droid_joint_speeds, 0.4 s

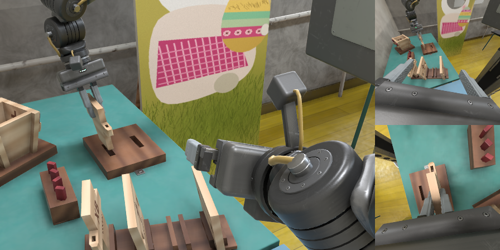R joints 95 46 -125 66 -66 36 -163, 531 -450 148, -18 30 -94, 98 9 -16, 15. L joints 65 47 -55 104 -59 36 -142, 481 129 340, -19 -91 -38, -92 30 -25, 110. Torso joints 778. Base. Camera 719 486 617, -37 -79 -48, -90 43 0

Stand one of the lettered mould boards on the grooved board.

[-0.04, -0.01, -0.01, -0.04, 0.03, 0.01, -0.02, 1.00, 0.00, 0.00, 0.00, -0.01, 0.00, 0.00, 0.00, 0.00, 0.000, 0.000, 0.000, 0.000]
